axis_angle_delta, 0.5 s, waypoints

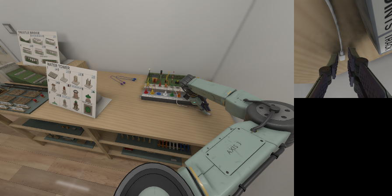R 716 -308 29, -14 -66 -74, 84 -48 26, 18. Base. Camera 238 13 533, 72 11 -68, 15 -99 0

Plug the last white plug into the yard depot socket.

position: -0.6 -0.8 -0.5; rotation: 0.89 -0.10 0.44 0.3; gripper: 0.0
base: 0.0 0.0 0.0
